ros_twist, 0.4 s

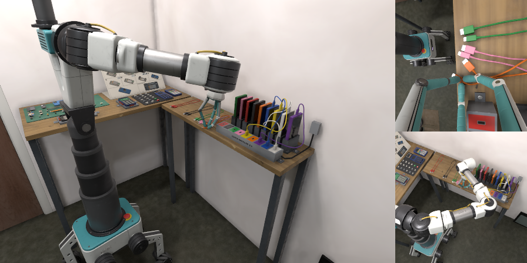R 514 -209 865, -18 13 -97, 79 -57 -22, 8, tips 0 -9 199, 10 6 200, -9 6 200. Base. Camera -181 -922 1358, 58 66 -47, 75 -66 0

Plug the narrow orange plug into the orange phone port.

twist: {linear: {x: -0.015, y: 0.008, z: -0.003}, angular: {x: 0.05, y: -0.18, z: 0.00}}
gripper: {position: 0.009}
thumb: {thumb_x: 0.000, thumb_y: -0.003, thumb_z: 0.000}
index: {index_x: 0.000, index_y: 0.000, index_z: 0.000}
middle: {middle_x: 0.000, middle_y: 0.000, middle_z: 0.000}
cmd_vel: {linear: {x: 0.000, y: 0.000}, angular: {z: 0.000}}
